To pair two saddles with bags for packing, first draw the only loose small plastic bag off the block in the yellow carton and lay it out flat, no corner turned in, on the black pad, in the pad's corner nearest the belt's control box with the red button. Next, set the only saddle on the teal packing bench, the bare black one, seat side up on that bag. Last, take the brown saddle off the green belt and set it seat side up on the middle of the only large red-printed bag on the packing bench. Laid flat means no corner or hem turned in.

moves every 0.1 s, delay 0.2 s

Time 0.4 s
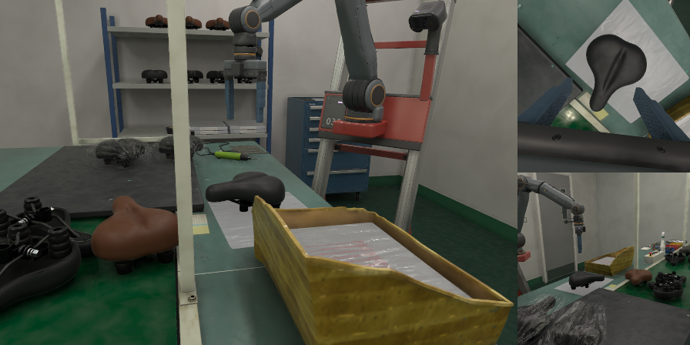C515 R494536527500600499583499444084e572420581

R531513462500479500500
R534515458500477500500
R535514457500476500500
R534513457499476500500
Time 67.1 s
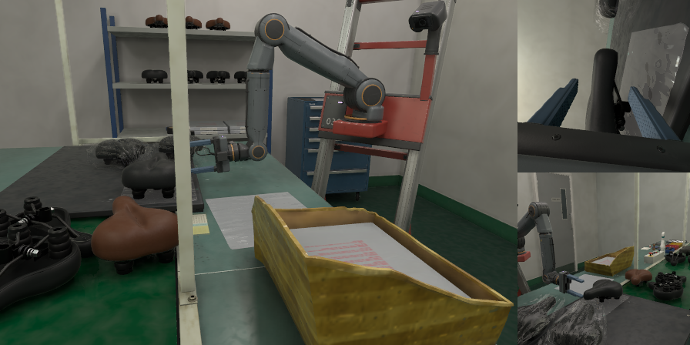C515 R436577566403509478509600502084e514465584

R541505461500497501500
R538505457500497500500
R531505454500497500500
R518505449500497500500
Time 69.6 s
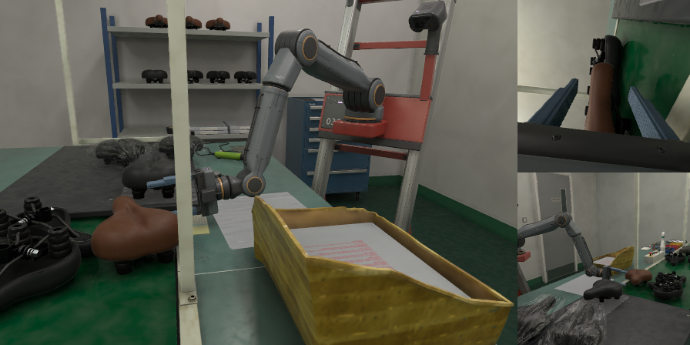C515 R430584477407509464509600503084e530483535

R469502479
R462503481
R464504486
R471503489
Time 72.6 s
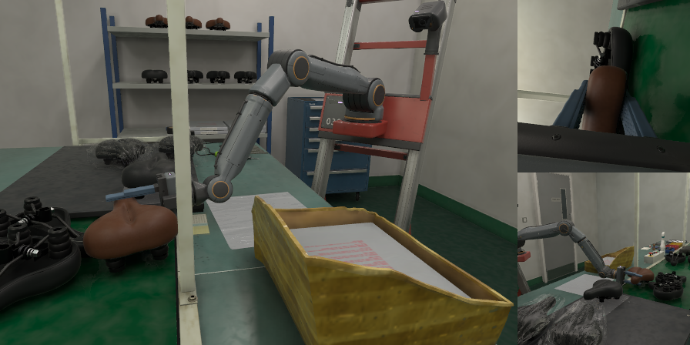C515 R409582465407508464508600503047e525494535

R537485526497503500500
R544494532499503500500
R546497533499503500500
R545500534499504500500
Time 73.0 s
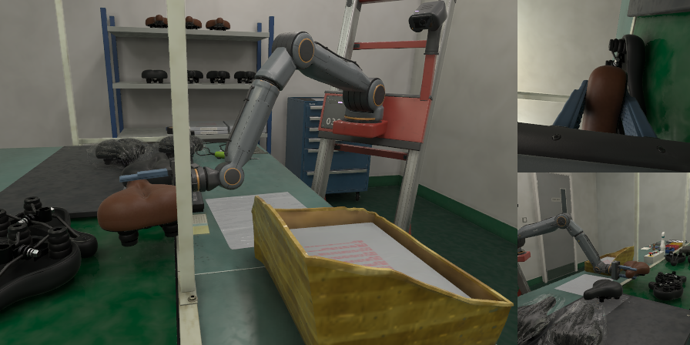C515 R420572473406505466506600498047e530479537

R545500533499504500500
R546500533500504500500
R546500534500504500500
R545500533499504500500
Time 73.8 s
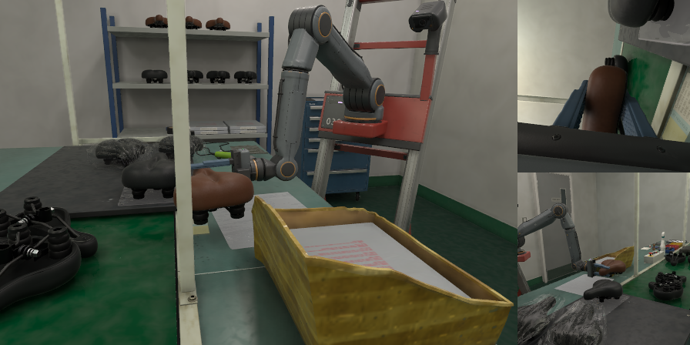C515 R458572501404505474506600497047e542465535

R546500534499505500500
R546501534499508500500
R545502533500510499500
R541507529500510499500
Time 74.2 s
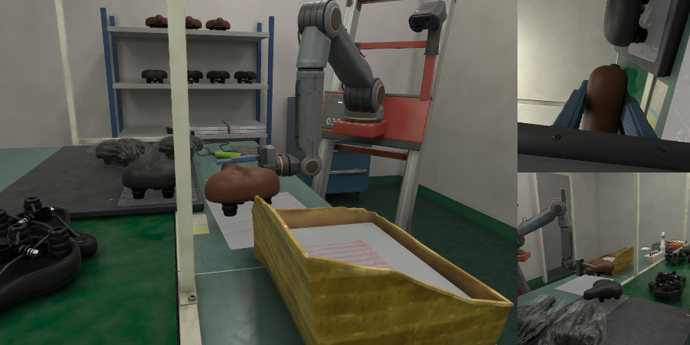C515 R477572515402505480506600497047e549463530

R534514525499509500500
R523517517499507500500
R513514509
R505508504500502499500
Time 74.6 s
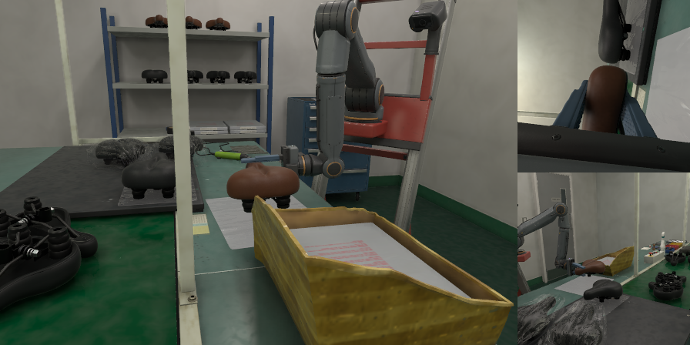C515 R493576526400505492506600496047e559468521

R502503501
hold
hold
R500505500
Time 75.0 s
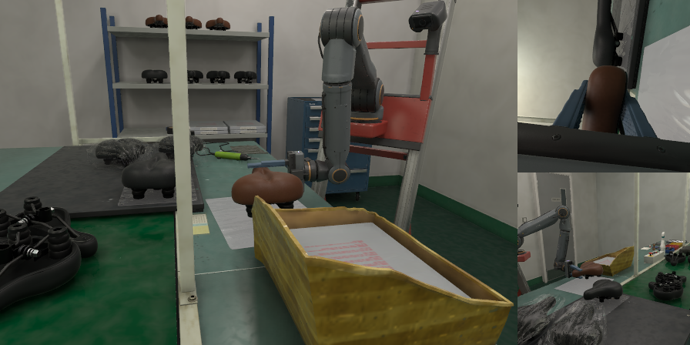C515 R495579528400506495506600497047e560470519

R500510500501500499500
R500513500502500499500
R500513500502500499500
R500513500500500498500
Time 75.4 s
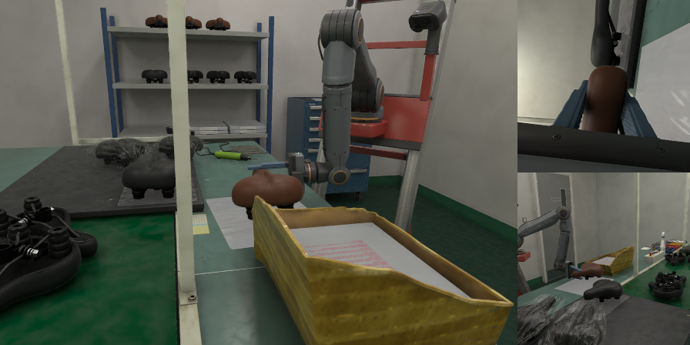C515 R495581527400507495507600499047e559473518

R500510500
R500505500
hold
hold
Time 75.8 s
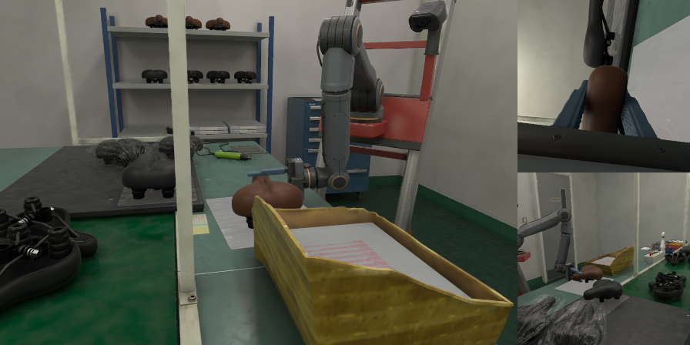C515 R495586527400508495508600500047e558477517

R500500500500500500537
hold
hold
hold
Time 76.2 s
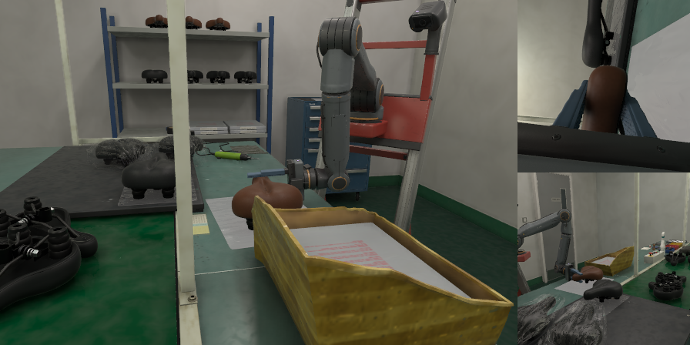C515 R495587527400508495508600501047e558477517

hold
hold
hold
hold
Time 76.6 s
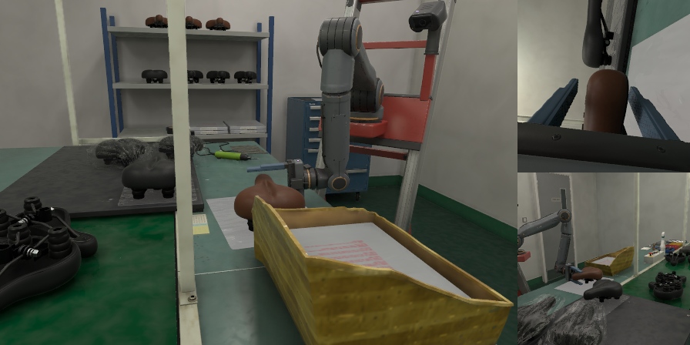C515 R495586527400508495508600500084e558477517

hold
R502499501
R506499501
R515498501
R524497500
R535495501
R543493502
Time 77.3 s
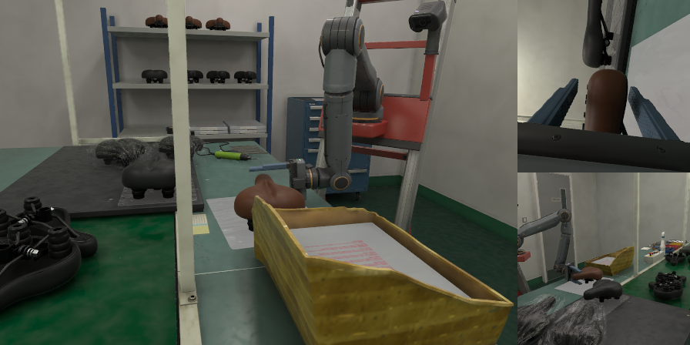C515 R499586528400508495508600500084e564476514

R544484503501500500500
R537473503
R522463502
R507462500
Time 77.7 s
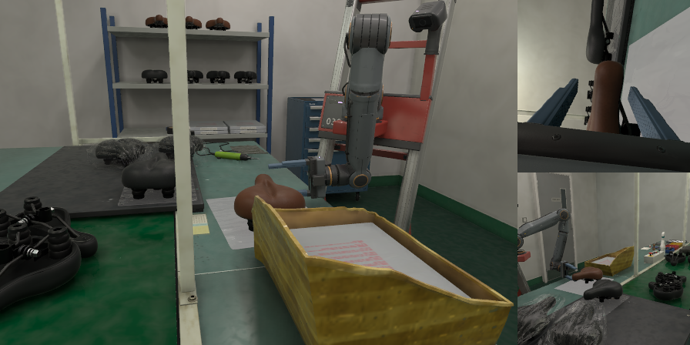C515 R516581529401509495509600501084e584470511

R500469500
R499480500
R500491500
R500497500
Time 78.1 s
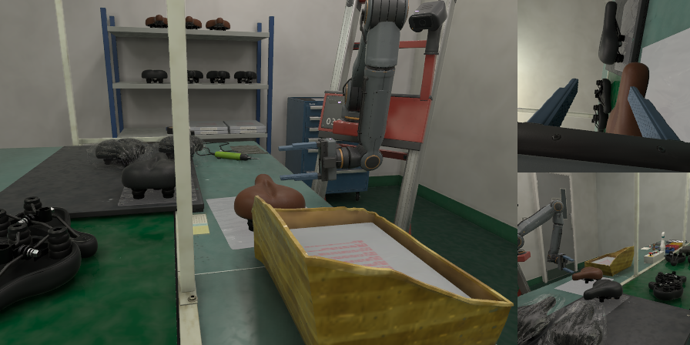C515 R520567529401509495509600501084e588456519

hold
hold
hold
hold
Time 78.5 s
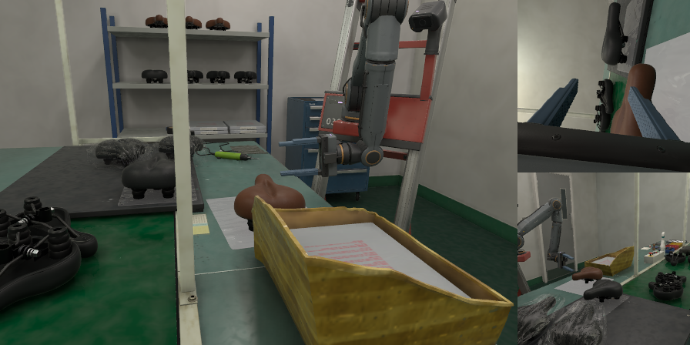C515 R520566529401509495509600501084e588455520

hold
hold
hold
hold
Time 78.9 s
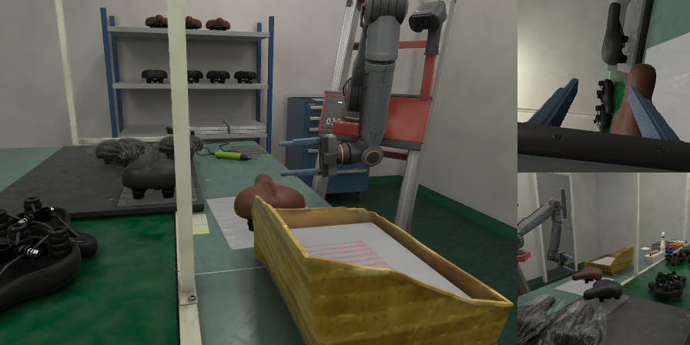C515 R520566529400509495509600501084e588455520

hold
hold
hold
hold
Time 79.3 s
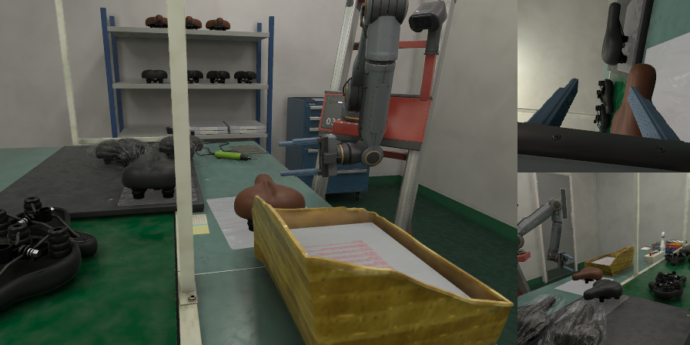C515 R520566529400509495509600501084e588455520

done
